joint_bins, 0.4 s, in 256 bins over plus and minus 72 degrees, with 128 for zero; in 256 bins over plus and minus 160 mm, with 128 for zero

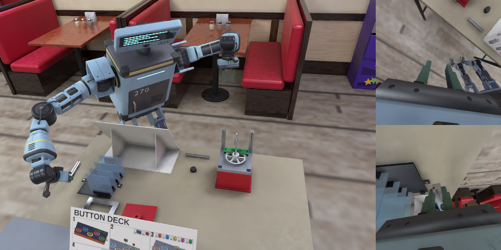R joints 84 79 -85 66 113 -99 20, 307 -581 67, -47 43 -77, -62 -78 -7, 17. L joints 142 82 -90 126 105 -99 21, 379 369 344, 15 -8 -99, -42 -91 1, 36. Torso joints 416. Base. Camera 1483 -569 1074, -70 42 -58, 54 84 -5

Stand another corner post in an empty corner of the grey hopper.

136 139 140 151 135 123 119 3 128 128 128 128 128 128 128 83 128 128 128 128
